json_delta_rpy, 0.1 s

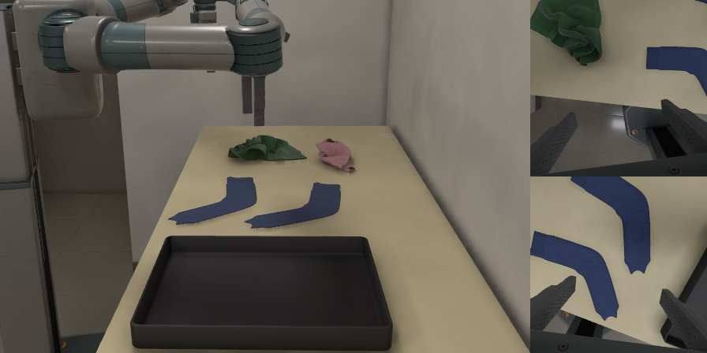R 503 -139 274, 0 0 -100, 0 -100 0, 128. L 449 268 341, 0 0 -100, 0 -100 0, 128. Base. Camera 164 -1684 653, 22 92 -33, 97 -23 -1

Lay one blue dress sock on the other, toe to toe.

{"base": {"forward": -0.7, "left": -8.4, "turn_left": -1.9}}
